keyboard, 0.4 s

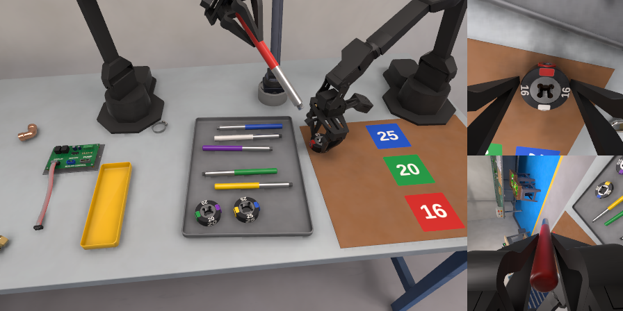R 34 257 502, 50 61 -61, -43 79 44, 15. L 233 624 606, -1 100 0, -22 0 97, 66. Camera 647, -2 75 67, 100 2 0

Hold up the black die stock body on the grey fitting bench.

R> x10 L> d7 f8 w1
